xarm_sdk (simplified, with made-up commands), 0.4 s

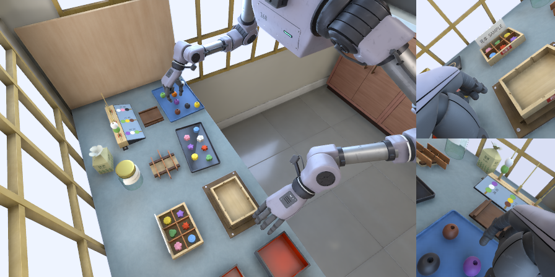R 361 -297 850, -2 13 -99, 98 18 0, 29, tips 15 16 124, 23 77 126, 5 43 74, -11 40 66, -27 38 60. L 307 399 907, 0 0 -100, -100 0 0, 96, tips 15 12 123, 26 -105 124, 5 -106 125, -16 -106 122, -40 -102 103. Base. Camera 598 536 1654, -26 -53 -81, -88 47 -2
right.set_servo_cartesian([360.9, -297.3, 849.9, 179.9, -7.6, 100.1])
right.set_gripper_position(260)
right.move_thumb(14.9, 15.5, 124.3)
right.move_index(23.2, 76.8, 125.7)
right.move_middle(5.0, 43.1, 74.3)
right.move_ring(-11.3, 40.3, 66.0)
right.move_little(-27.1, 38.0, 59.6)
left.set_servo_cartesian([306.9, 398.9, 906.6, 180.0, -0.2, -90.0])
left.set_gripper_position(850)
left.move_thumb(15.1, 12.0, 123.1)
left.move_index(25.9, -105.4, 124.4)
left.move_middle(5.0, -106.2, 125.3)
left.move_ring(-16.1, -106.3, 121.7)
left.move_little(-39.7, -102.0, 103.2)
base.move(0.0, 0.0, 0.0)

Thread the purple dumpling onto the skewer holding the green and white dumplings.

right.set_servo_cartesian([362.4, -297.1, 836.2, 180.0, -7.5, 100.1])
right.set_gripper_position(200)
right.move_thumb(14.9, 20.5, 124.3)
right.move_index(22.2, 71.8, 125.7)
right.move_middle(5.0, 43.1, 74.4)
right.move_ring(-11.5, 40.3, 66.1)
right.move_little(-27.5, 38.1, 59.1)
left.set_servo_cartesian([306.7, 398.7, 906.5, 180.0, -0.2, -90.0])
left.move_thumb(15.0, 11.9, 123.1)
